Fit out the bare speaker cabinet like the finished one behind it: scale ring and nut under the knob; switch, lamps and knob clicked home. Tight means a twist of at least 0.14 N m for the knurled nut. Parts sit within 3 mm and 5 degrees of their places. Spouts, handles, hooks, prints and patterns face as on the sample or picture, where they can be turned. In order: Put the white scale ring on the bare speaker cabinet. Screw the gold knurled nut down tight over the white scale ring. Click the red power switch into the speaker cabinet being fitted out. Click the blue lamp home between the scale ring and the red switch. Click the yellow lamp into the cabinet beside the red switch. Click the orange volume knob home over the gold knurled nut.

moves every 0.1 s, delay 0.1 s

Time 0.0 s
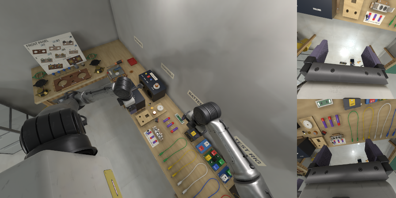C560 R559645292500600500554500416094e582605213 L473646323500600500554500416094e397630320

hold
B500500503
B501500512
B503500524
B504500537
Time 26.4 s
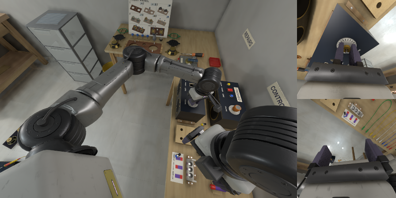C560 R536580253500600500554500416094e594546196 L563630321500600501402500481019e486584349

L501502499500558500500
L501502499500558500500
L501502499500558500500e502494500
L500502499500559500500
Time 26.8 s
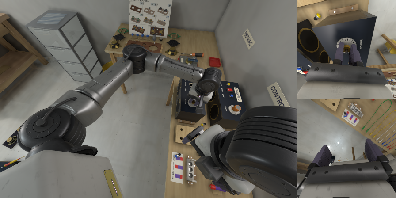C560 R536580252500600500554500416094e594546196 L563630321500600501419500558019e486582349

L500502499500559500500
L500502499500558501500
L500502499500554501500
L500502499500547501500
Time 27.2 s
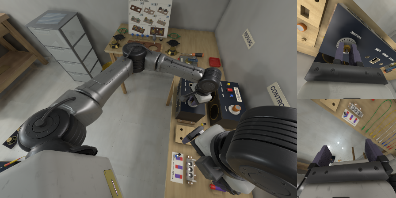C560 R536580252500600500554500416094e594546196 L563630321500600501478499597019e486581349

L500502499500529500500
hold
hold
hold
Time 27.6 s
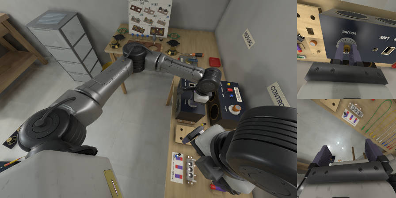C560 R536580252500600500554500416094e594546196 L563630320500600501522499598019e487580349

L500502500500501500510
L500502500500501500508
hold
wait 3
L500499500500493500500
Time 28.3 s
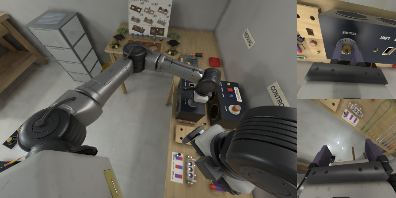C560 R536580252500600500554500416094e594546196 L563630320500600501522499598027e487581349

L500498500500482500500e501496500
L500498500500467500500
L500499500500452500500
L500501500500443500500
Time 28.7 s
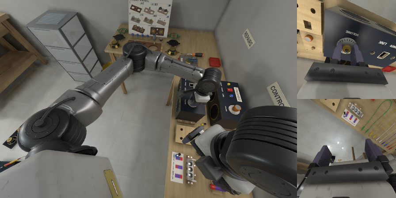C560 R536580252500600500554500416094e594546196 L563630320500600501497499600027e487580349

L500500500500439500500
L500500500500439500500e499502500
L500500500500439500500
L500500500500439500500
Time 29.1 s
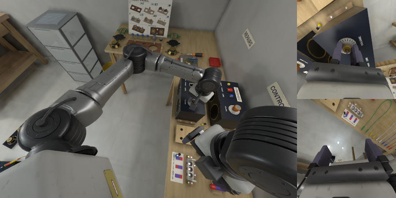C560 R536580252500600500554500416094e594546196 L563630320500600500423499564027e487582349

L500501500500439500500
L500500500501439500500e499503500
L499500500501439500500
L500500500500439500500
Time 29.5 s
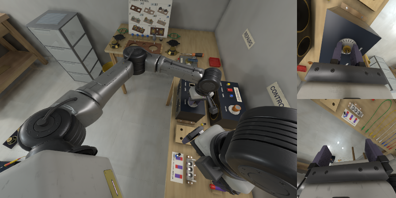C560 R536580252500600500554500416094e594547196 L563630320500600500402500482027e487584349

L500500500500439500500e498504500
L500500500500439500500
L500500500500439500500
L500501500500439500500e498504500
